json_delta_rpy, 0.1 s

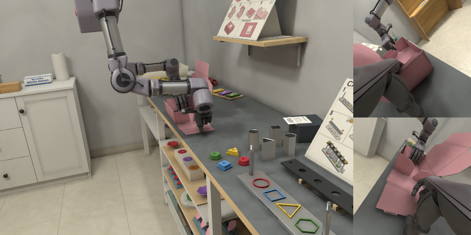R 375 -247 807, 3 14 -99, 23 96 15, 30, tips 14 15 109, 24 75 109, 5 43 74, -11 40 66, -27 38 59. L 354 114 816, 10 -2 -99, 4 100 -2, 96, tips 15 12 123, 25 -98 126, 5 -106 125, -16 -106 122, -39 -100 104. Base. Camera 49 -1466 1318, 17 93 -33, 98 -21 -8

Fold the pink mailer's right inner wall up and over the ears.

{"right": {"position": {"x": 0.1, "y": 0.5, "z": 7.0}, "rotation": {"roll": 3.0, "pitch": -0.8, "yaw": 0.4}, "grip": 0.15}, "left": {"grip": 0.88}}
